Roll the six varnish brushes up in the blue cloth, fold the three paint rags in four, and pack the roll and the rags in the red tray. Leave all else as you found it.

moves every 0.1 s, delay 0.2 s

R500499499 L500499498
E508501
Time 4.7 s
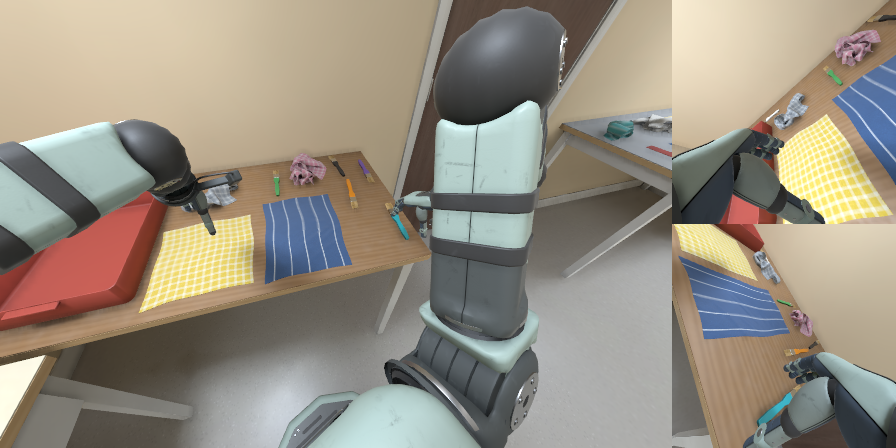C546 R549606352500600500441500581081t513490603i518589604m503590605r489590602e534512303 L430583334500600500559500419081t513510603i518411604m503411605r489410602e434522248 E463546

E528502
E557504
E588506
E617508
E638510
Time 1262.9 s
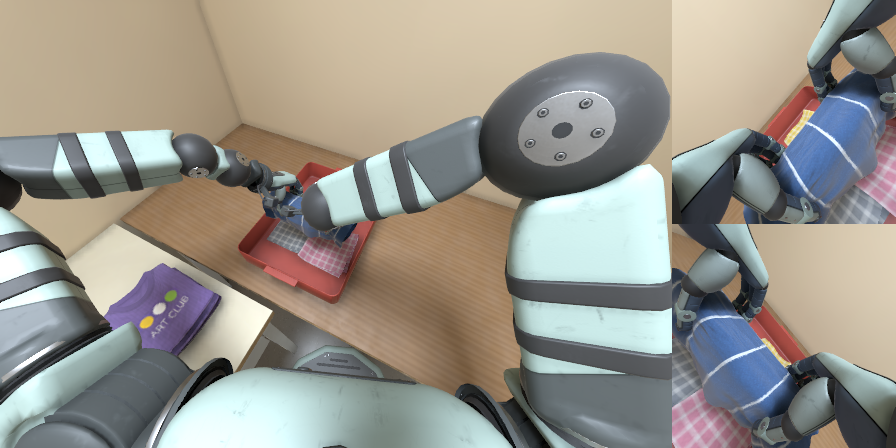C555 R498615333489599503529500596058t513504605i517580607m504569606r490569602e540521282 L471615347510599493444500417051t514502604i517438605m503439605r489441602e404538287 E505555

hold
hold
hold
hold
hold
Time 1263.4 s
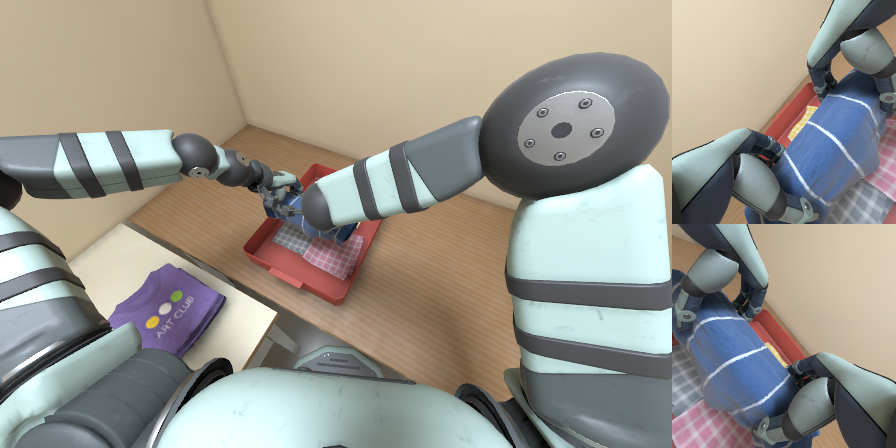C555 R498615333488599504529500596058t513504605i517580607m504569606r490569602e538521283 L471615347510599494444500417051t514502604i517438605m503439605r489441602e402538288 E505555

hold
hold
hold
hold
hold
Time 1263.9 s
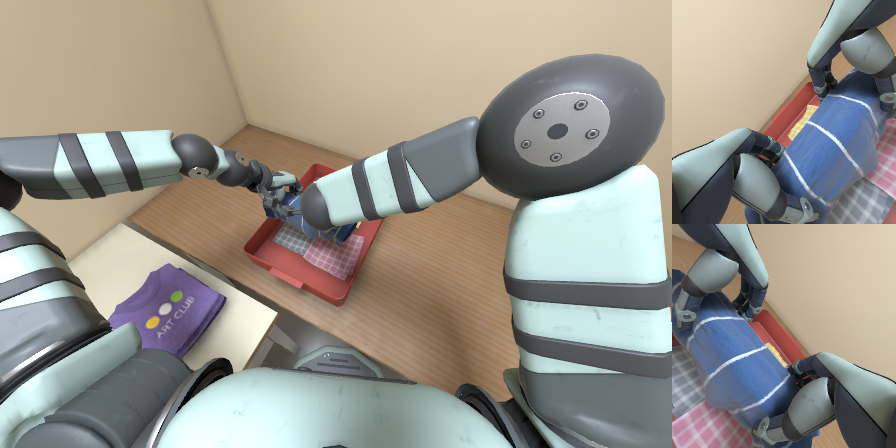C555 R498615333489599504529500596058t513504605i517580607m504569606r490569602e538522283 L471615347510599493444500417051t514502604i517438605m503439605r489441602e403538288 E505555

R501508498 L501507499
R502516498501500500500 L502515498501500500500
R502519498 L502519498
R502518497501500500500 L502519497501500499500
R502518496502500499500e496515511 L502518497
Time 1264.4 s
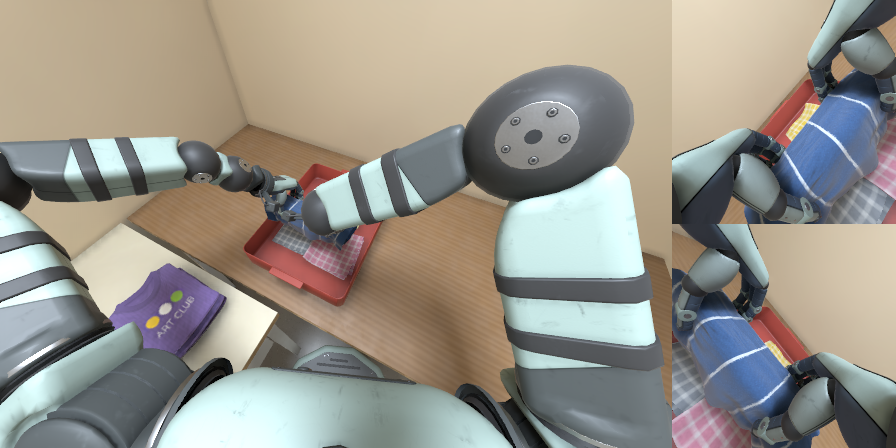C555 R498620333489599504529499596058t513504605i517580607m504569606r490569602e537524284 L471619347510599494444501417051t514502604i517438605m503439605r489441602e403540289 E505555

R502518496e500519514 L501518497502500499500
R502518497e499518512 L501517497
R501517497501500500500e499518511 L501517496
R501515496502500499500e499519511 L500515496501500500500
R501514496e497517509 L500514496502500499500
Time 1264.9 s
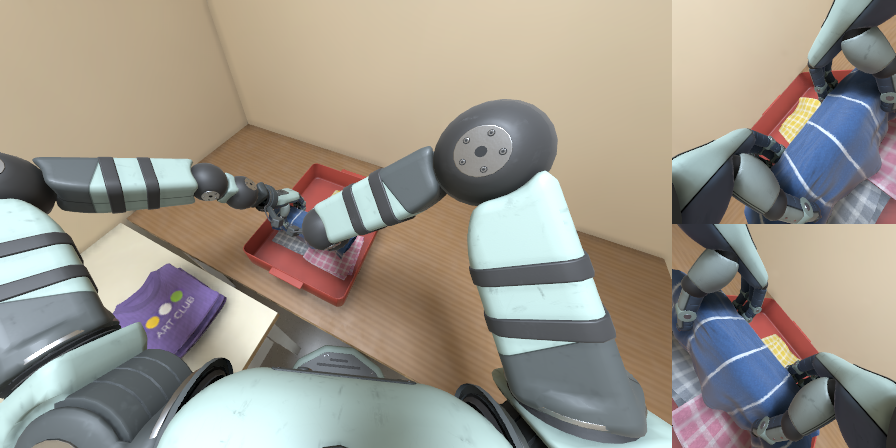C555 R499630332490599506529497596058t514504605i517581607m504569606r490569602e535531289 L472630346512599496444503417051t514502604i517438605m503439605r489441602e403545292 E505555

R500513495501500500500e497515507 L499512496
R499511494501500500500e497514506 L498511495
R498510493e497512505 L498510493
R498509492e497512505 L497508491
R497507490e496510503 L497507490
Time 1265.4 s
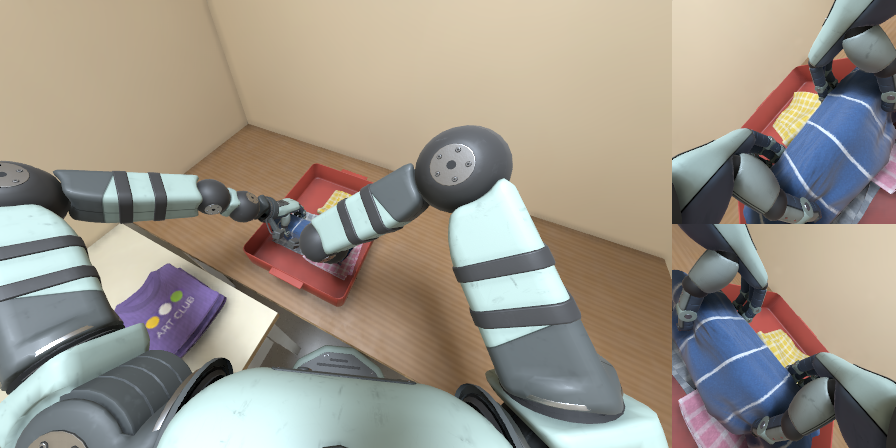C555 R498638330490599508529495596058t514505605i517581607m504569606r490569602e534540294 L471638344513599498444505417051t514502604i517438605m503439605r489441602e402550293 E505555

R496505490499501501500 L496506491499500501500
R496505490 L496505490
R497504490498500501500 L497504490498500501500
R497504490 L496503490498500501500
R497503490498500501500 L496503490498500501500
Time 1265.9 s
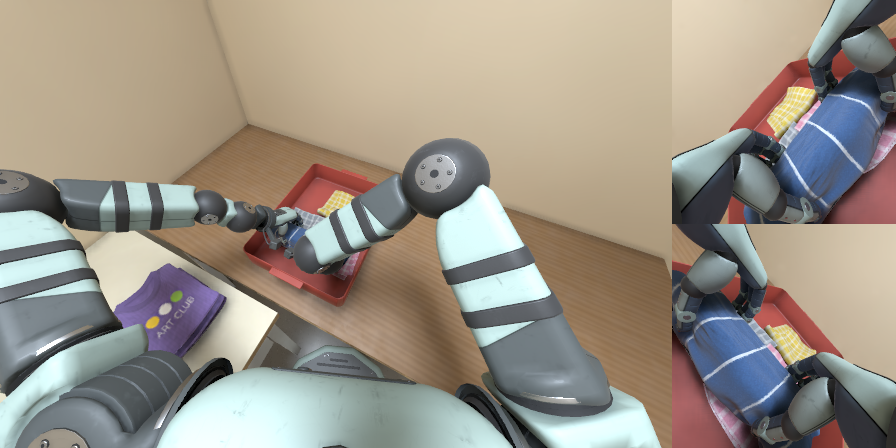C555 R495642325490599507529496595058t513505605i517581607m504569606r490569602e532544295 L468642339512599496444504417051t514502604i517438605m503439605r489441602e399552292 E505555

R497503490498500501500e500506502 L496503491498500501500
R497503491e502509504 L497502492
R498503492499500501500e502509504 L497502492499500501500
R498502493e502508504 L497502492499500501500
R498502493499500501500 L498502493499500501500
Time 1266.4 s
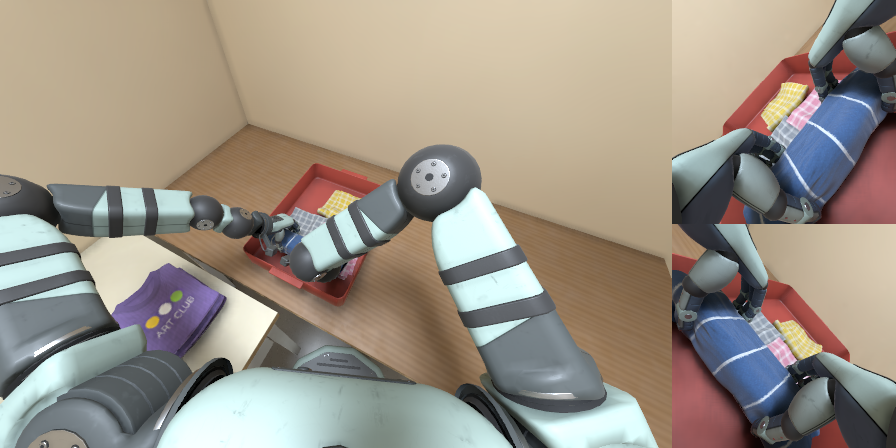C555 R493644321488599504529500596058t514505605i517581607m504569606r490569602e531547296 L466644335510599493444500417051t514502604i517438605m503439605r489441602e398553290 E505555

R498502493 L498502494499500501500
R498502493499500500500 L498502494499500501500
R498501494499500500500 L498501494
R499501495 L498501494499500500500
R499501495499500501500 L499500495
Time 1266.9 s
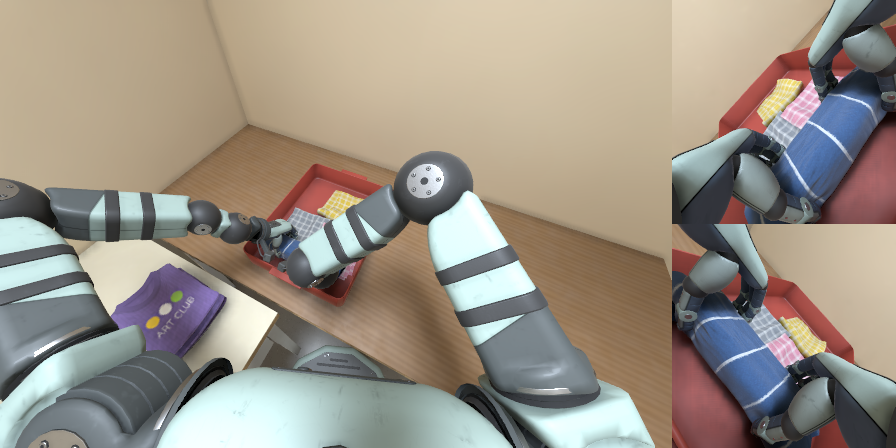C555 R491646318487599502529502596058t514505605i517581607m504569606r490569602e530550297 L464646332509599491444498417051t514502604i517438605m503439605r489441602e396553289 E505555

L500500497
L501499498500500501500
L501499499
hold
hold
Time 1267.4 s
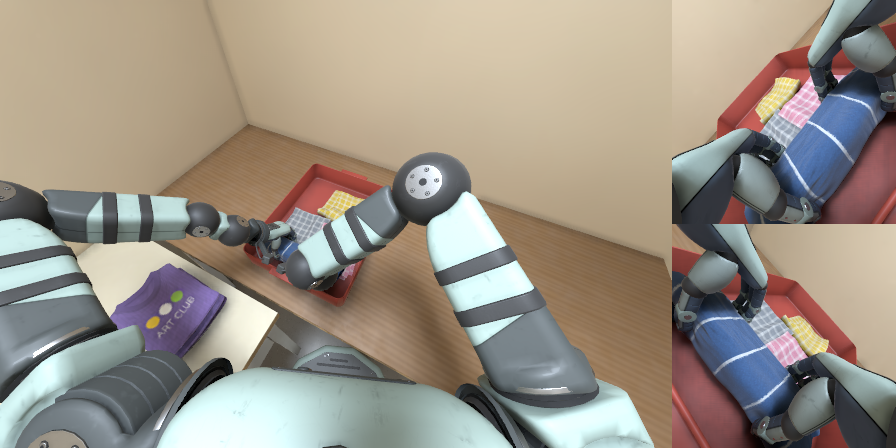C555 R491646316486599500529504596058t514505605i517581607m504569606r490569602e530550297 L464646330508599490444497417051t514502604i517438605m503439605r489441602e396554289 E505555

hold
R502499498
hold
L501499498
R502499499 L501499499
L501499499
hold
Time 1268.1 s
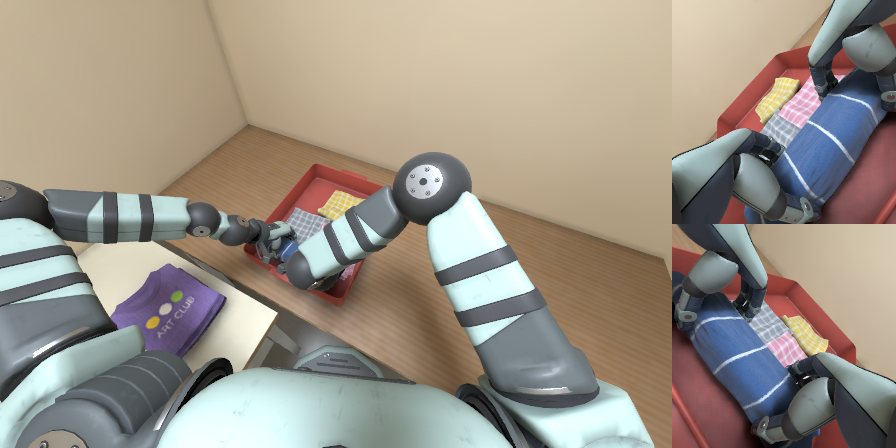C555 R491646316486599500529504596058t514505605i517581607m504569606r490569602e530550297 L464646330508599490444497417051t514502604i517438605m503439605r489441602e396554289 E505555

hold
R500500497 L499500497
R498501495500501500500 L498501496499500500500
R498503495 L497502495
R498503495499500500500 L497503495
R498504495499500500500 L498503496499500501500
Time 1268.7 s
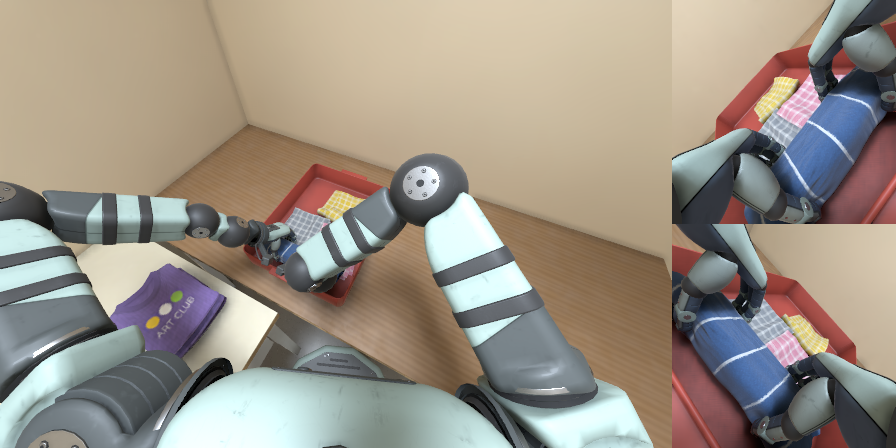C555 R490647315486599500529504595058t514505605i517581607m504569606r490569602e529550296 L463647329508599489444496417051t514502604i517438605m503439605r489441602e396554289 E505555

R499504496 L499503496
R500504497499501501500 L500504497499500501500
R500504497 L500504497
R501504498499500500500 L500504498499500500500
R501503498 L500503498
